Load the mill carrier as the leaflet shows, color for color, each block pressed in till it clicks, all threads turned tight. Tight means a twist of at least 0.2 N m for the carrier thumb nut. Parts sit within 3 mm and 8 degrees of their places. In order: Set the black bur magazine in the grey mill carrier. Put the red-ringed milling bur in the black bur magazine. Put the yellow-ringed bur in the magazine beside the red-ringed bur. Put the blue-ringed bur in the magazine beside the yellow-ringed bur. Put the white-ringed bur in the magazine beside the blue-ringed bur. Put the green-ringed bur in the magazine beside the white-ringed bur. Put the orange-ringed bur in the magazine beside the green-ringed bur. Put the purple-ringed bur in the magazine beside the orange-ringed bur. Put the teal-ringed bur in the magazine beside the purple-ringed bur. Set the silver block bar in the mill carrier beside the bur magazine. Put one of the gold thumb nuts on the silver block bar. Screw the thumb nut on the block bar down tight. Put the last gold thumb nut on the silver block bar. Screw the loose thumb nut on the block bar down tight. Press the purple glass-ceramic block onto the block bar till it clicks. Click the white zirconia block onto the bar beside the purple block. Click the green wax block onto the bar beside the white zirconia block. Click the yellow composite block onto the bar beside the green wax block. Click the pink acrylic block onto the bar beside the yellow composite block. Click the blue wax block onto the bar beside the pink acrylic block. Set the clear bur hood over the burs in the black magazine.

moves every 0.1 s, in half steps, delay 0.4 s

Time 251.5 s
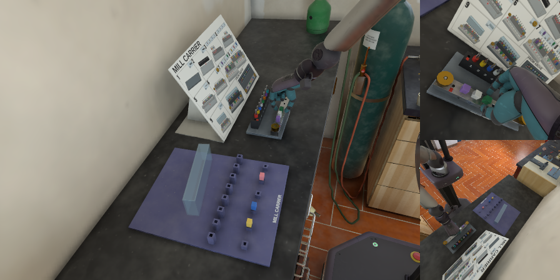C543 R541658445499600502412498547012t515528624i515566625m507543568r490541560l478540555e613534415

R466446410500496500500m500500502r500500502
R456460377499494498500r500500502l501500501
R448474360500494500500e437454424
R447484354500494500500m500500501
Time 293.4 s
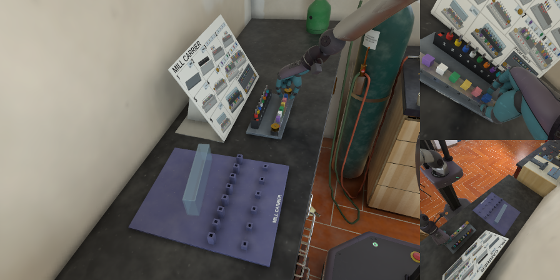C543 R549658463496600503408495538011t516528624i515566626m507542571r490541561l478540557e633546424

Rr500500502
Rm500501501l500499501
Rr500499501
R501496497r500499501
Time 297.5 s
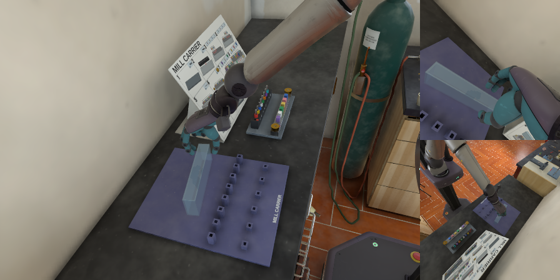C543 R472640381500600500402500520047t515516624i524577625m506578625r490540566l479539559e565529366

R502502499
hold
hold
hold
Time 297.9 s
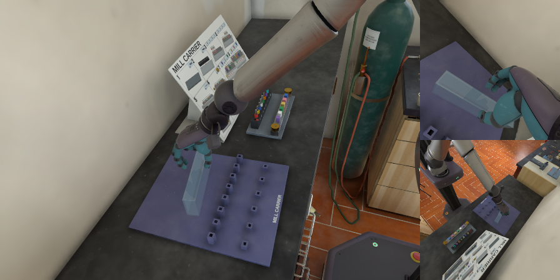C543 R469645378500600500402500519047t515516624i524577625m506578625r490540566l479539559e561532364

hold
R504498503
R504498504
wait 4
R503510501
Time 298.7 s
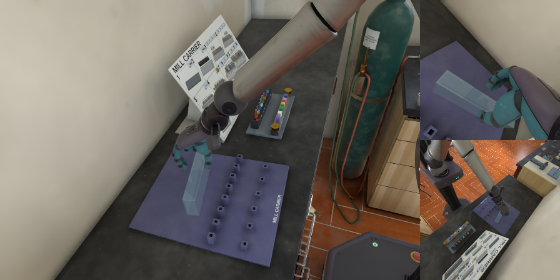C543 R469645378500600500402500519047t515516624i524577625m506578625r490540566l479539559e560532365

R503520501
R503532501
R503536501
R503536501
R503530501
R503518501
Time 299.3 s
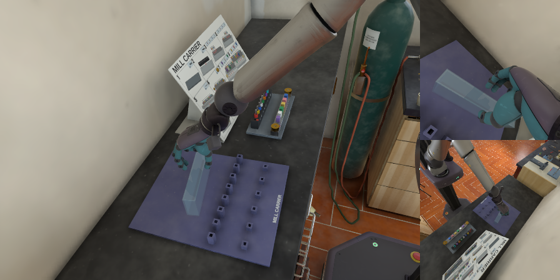C543 R470647378500600500402500519047t515516624i524577625m506578625r490540566l479539559e559534365

hold
hold
hold
R503498501498502501500
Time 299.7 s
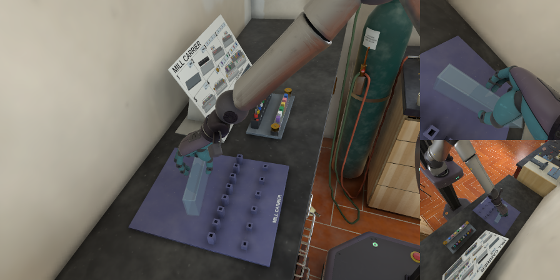C543 R469652378500600500402500519047t515516624i524577625m506578625r490540566l479539559e557536365

hold
hold
Rt500505500i500495500m500495500
hold
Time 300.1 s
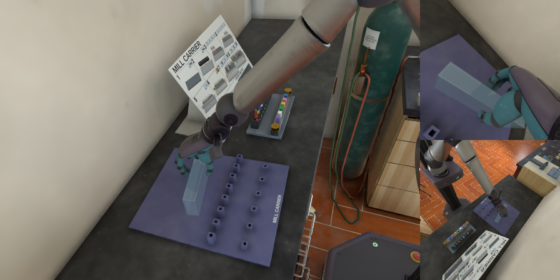C543 R470653378500600500402500519047t515516624i524577625m506578625r490540566l479539559e557537365

Rt500505500i500495500m500495500
Rt500504500i500495500m500495500
Rt500504500i500495500m500495500
Rt500504500i500495500m500495500
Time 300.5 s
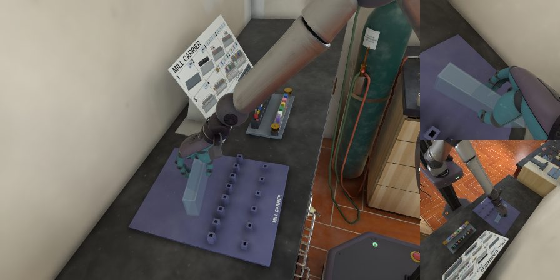C543 R469653378500600500402500519039t515519625i524574625m506574625r490540566l479539559e557537366

Rt500501500i500499500m500499500
Rt501510498i499496499m500496498r500500498l500500499
Rt501519495i499492498m500492497r500500497l500500497
Rt502523493i499489497m500489496r500500497
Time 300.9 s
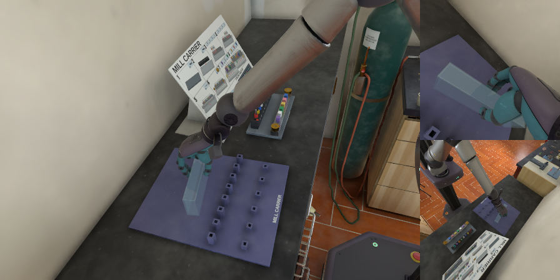C543 R469653378500600500402500519032t515522625i524569626m506569626r490540566l479539559e557537366

Rr500500497l501501497
R503496501t502523494i499488497m500488496r500500497
R503490501r500500497l501501498
R505472502m499488496r500500497l500500498
R508450507
R521426525501504502500t502523493r500501497l500500498
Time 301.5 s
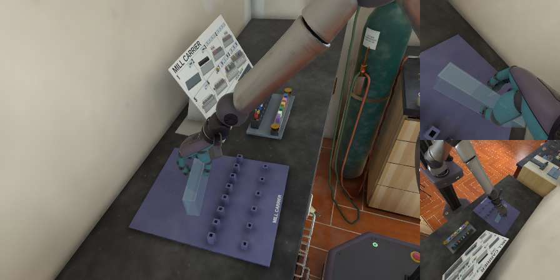C543 R470653378500600500402500519029t515525624i524568625m506569625r490540562l479539556e557537366

R538410548500506500500
R555414575500508500500
R571426597500508500500r500501499l500501499
R581446609500508500500
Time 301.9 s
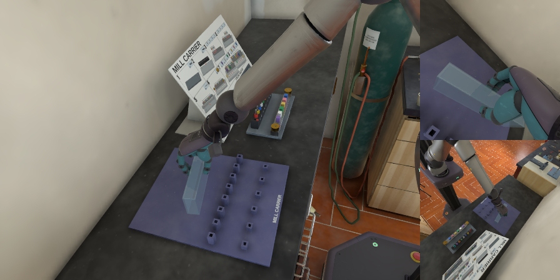C543 R470649379500600500402500519028t515525625i524568625m506568625r490540559l479540553e560533366

R585462616500508500500
R588472617500508500500r499501499l500501499
R589480619500508500500
R590482618500508500500
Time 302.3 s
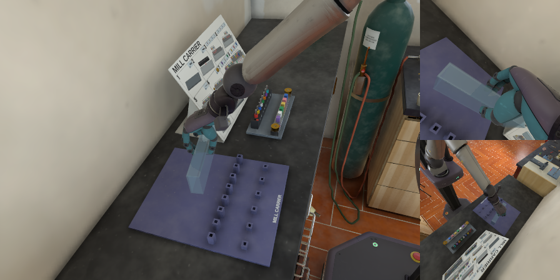C543 R478637390499600500403499523028t515525624i524568625m506568625r490541557l479541552e571525372

R589484621500508500500
R589484621500508500500
R589484621500508500500
R589484621500508500500
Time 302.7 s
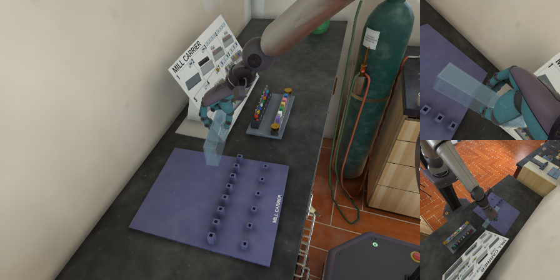C543 R491633408499600500404499528028t515525624i524568625m506568625r490542556l478542551e583522384

R591484620500508500500
R589484621500508500500
R588488617500510500500
R582506611500508500500
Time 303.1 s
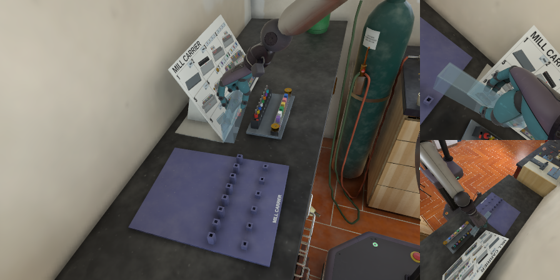C543 R504631426500600500405499532028t515525624i524568625m506568625r490542556l478542551e595522394

R573526598500508500500
R552544568
R532556538
R514558515
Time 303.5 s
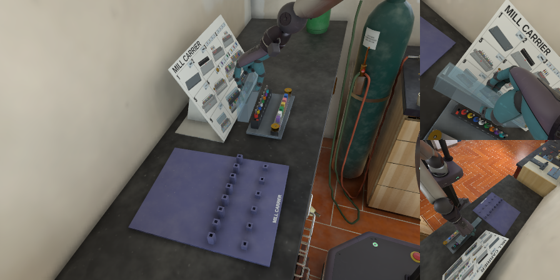C543 R517629445500600500407500536028t515525624i524568625m506568625r490542556l478542551e606524402

R506556504
R502540499
hold
hold
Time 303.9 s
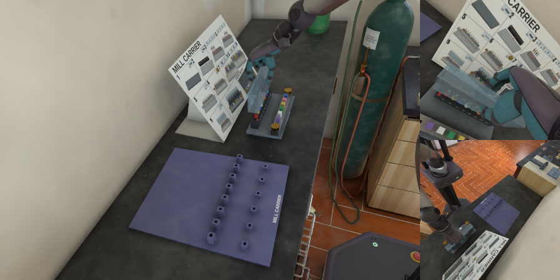C543 R525635456500600500408500538028t515525624i524568625m506568625r490542556l478542551e610529410

hold
hold
hold
hold
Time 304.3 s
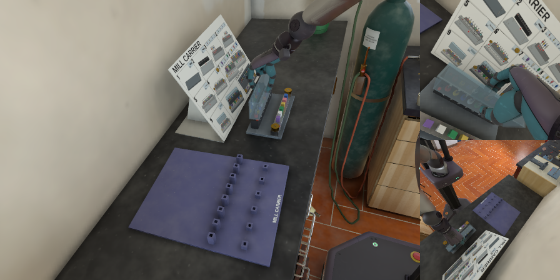C543 R525642456500600500408500539028t515525624i524568625m506568625r490542556l478542551e609532412

R501498497
R500498496
hold
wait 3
R502500499500502500500
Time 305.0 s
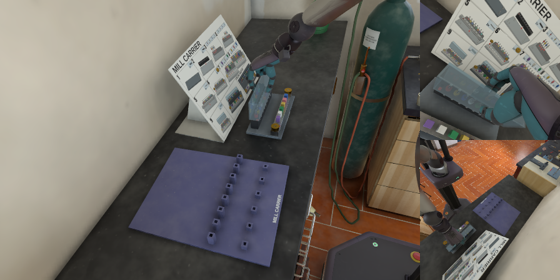C543 R525642456500600500408500539028t515525624i524568625m506568625r490542556l478542551e608532412

R502502499
R502506499497502499500
R501508497
R501508497
R501508497
R502508499
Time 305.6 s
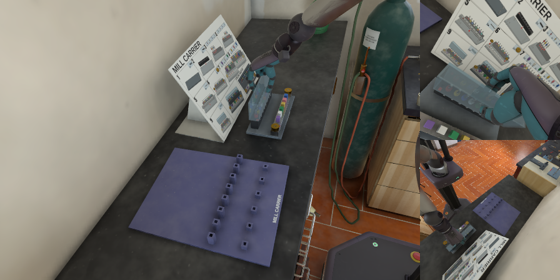C543 R525643456500600500408500539028t515525624i524568625m506568625r490542556l478542551e608532412

R504510498
R504512498
R504514498
R501514497
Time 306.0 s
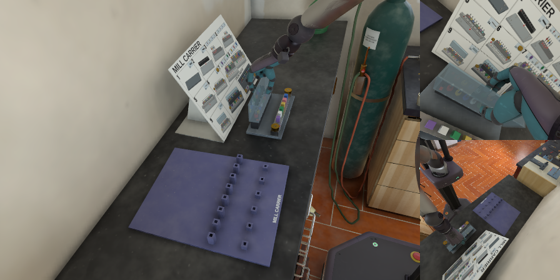C543 R525644455500600499408501540028t515525624i524568625m506568625r490542556l478542551e607533413

R501514497
R501514497
R502514499
R502514499
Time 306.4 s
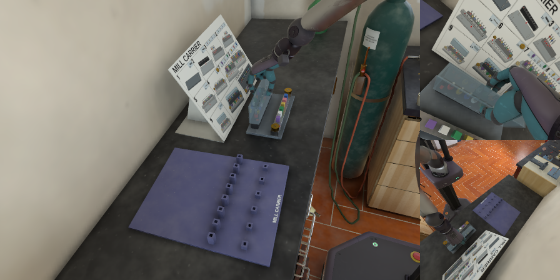C543 R525646455500600499408501540028t515525624i524568625m506568625r490542556l478542551e607534414

R502514499
R501514497
R501514497
R501512497
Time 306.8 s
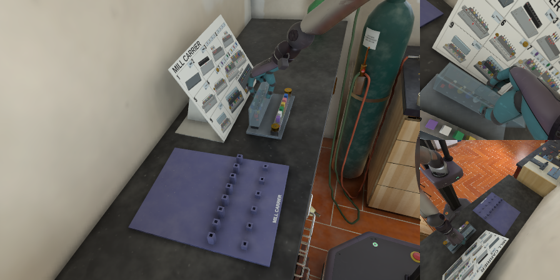C543 R525649455500600499408500540028t515525624i524568625m506568625r490542556l478542551e607536415

R502510499t503523493i498487496r500501500
hold
hold
hold
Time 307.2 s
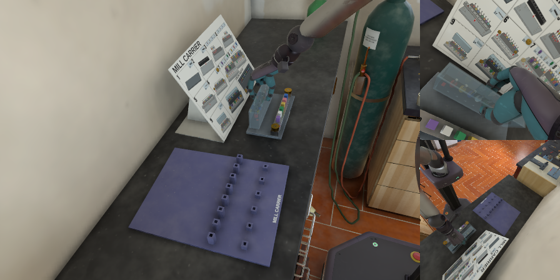C543 R525651455500600499408501540028t515525624i524568625m506568625r490542556l478542551e606537416

R502502499t502518495i499491498m500492497
Rt501506499i500497499m500497499
Rt500499500i500501500m500501500
Rt500497500i500503500m500503500
Rt500496500i500505500m500505500
Rt500492500i500509500m500509500r500498503l500498504
Rt500495500i500506500m500506500r500499503l500499503
Rr500498506l501498506
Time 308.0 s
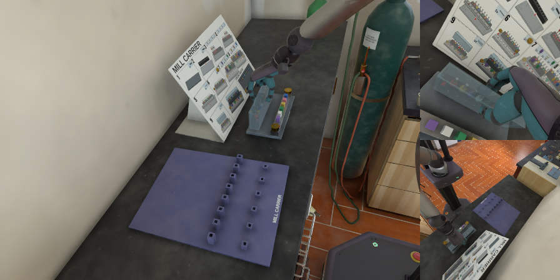C543 R525652455500600499408500539032t516522625i524569625m506569625r490543556l478542551e606538417

R501496497r500500504l501499504
R503478496r500500504l500500503
R506454495r500500502l500500502
R524426490r500500502
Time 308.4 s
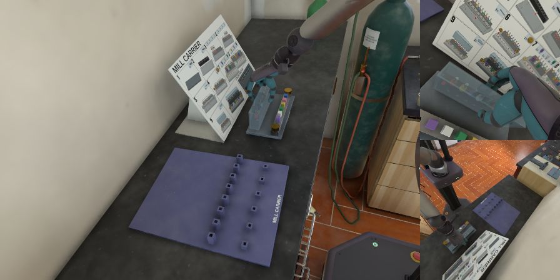C543 R525652456500600499408501540046t515516625i524577625m506577625r490542559l478540554e606538417

R543410483l501500501
R556414479r500499501l501500501
R556432479r500499501
R541458484500500500500
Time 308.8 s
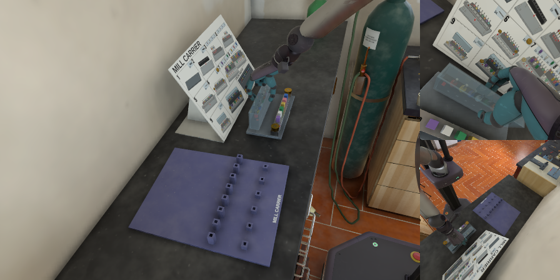C543 R526649455500600499408500540046t515516625i524577625m506577625r490541564l478539558e608535414

R524478490
hold
hold
hold
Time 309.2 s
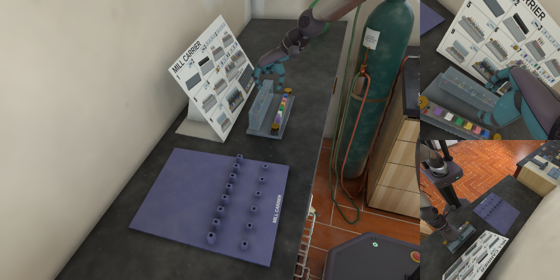C543 R533637453500600499408500540046t516516625i524577625m506577625r490540565l479539559e616526408

hold
hold
hold
hold
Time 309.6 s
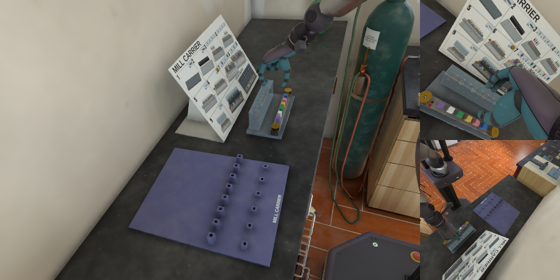C543 R535635452500600499408500540046t516516625i524577625m506577625r490540566l479539559e617526407

hold
hold
hold
hold
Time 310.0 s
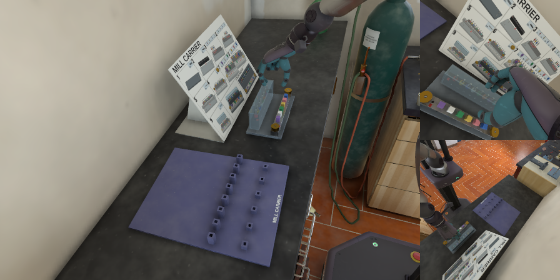C543 R535635452500600499408500540046t516516625i524577625m506577625r490540566l479539559e617526407

hold
hold
hold
hold
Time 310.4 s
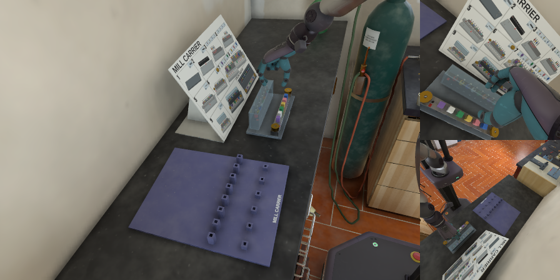C543 R535635452500600499408500540046t516516625i524577625m506577625r490540566l479539559e617526407

done
